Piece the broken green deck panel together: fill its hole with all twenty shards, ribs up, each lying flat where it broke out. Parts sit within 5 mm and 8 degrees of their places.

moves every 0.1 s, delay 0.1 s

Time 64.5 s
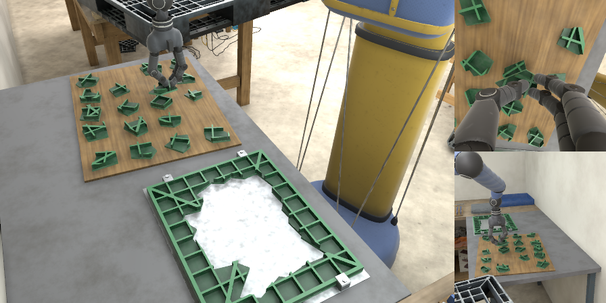C541 R453669531500600501586499550003t500486676i515516679m485507676e444536627

R522498450500498499500
R522498449500498499500
R522499450500498500500e488500445
R521498449499497500500e492500445
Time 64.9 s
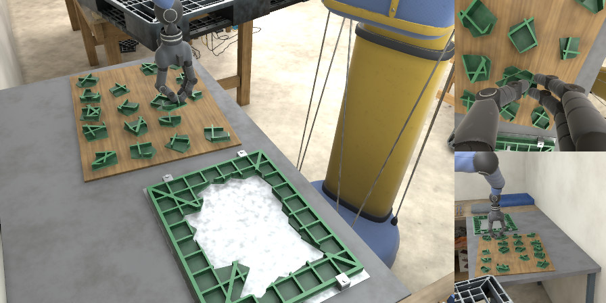C541 R462668509501600502585498553003t500486676i515516679m485507676e436537600

R521498449499497500500e495501445
R522498450499498500500
R523498450500498500500
R522499450500497500500
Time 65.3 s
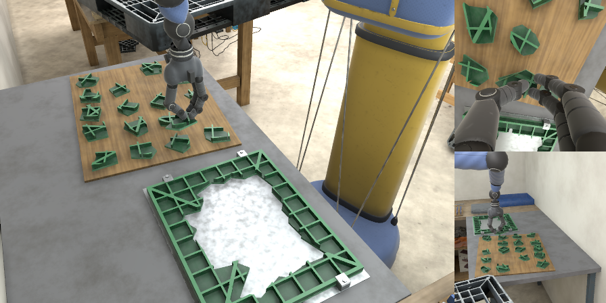C541 R471668486501600501583499556003t500486676i515516679m485507676e433537574

R521499449499497500500e505503447
R521498449499497500500
R522497449
R522498450500498500500
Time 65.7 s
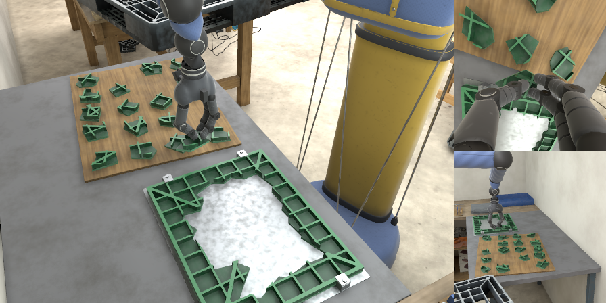C541 R480668463501600502580498560003t500486676i515516679m485507676e435538548

R522498450500497500500e514504449
R522499451500497500500e516502450
R522498449499497500500t500506498i500488496m500498499e518502451
R521498450499498500500
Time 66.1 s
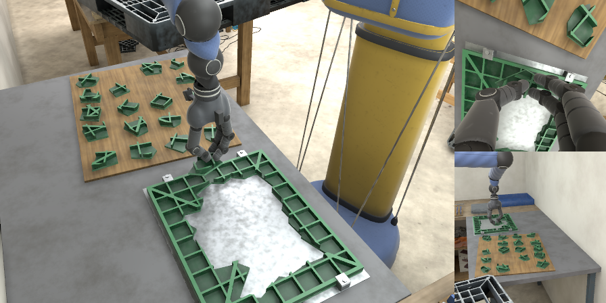C541 R489668440501600502578497563003t500486676i515516679m485507676e442539525

R521498450499498500500
R522499450499498500500
R521499451500498501500
R521498450499498501500e528503455
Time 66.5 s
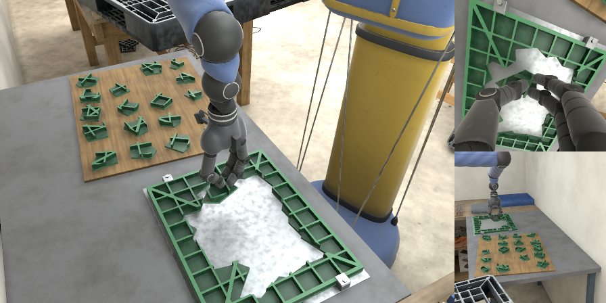C541 R498668417502600502576497565002t500486677i515515679m485506675e451541504

R522498450499498500500e530503456
R522498450499498500500e532503458
R521498452499498500500
R520499453499498501500
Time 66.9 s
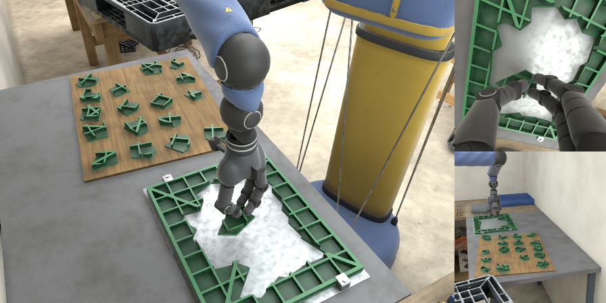C541 R507668395502600503574497568002t500486677i515515679m485506675e465542484

R518501458
R515503464499499500500
R512507472499499500500
R510510479
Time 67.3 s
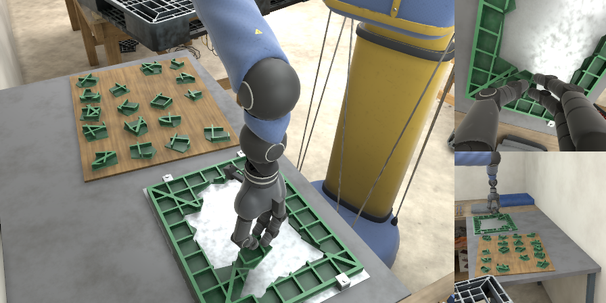C541 R514669376502600503572496569002t500486677i515515679m485506675e480544468

R507511488
R503511495
R501508499
R501505500
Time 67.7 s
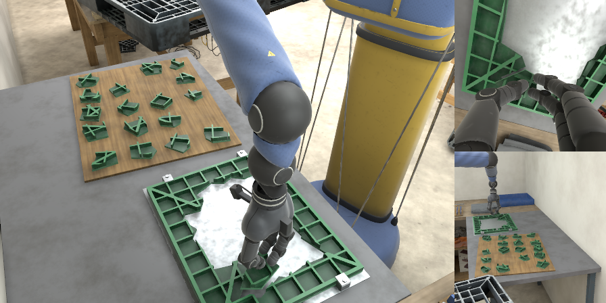C541 R517675369502600503572497570002t500486677i515515679m485506675e486548463

R501502501
hold
R501500500
hold
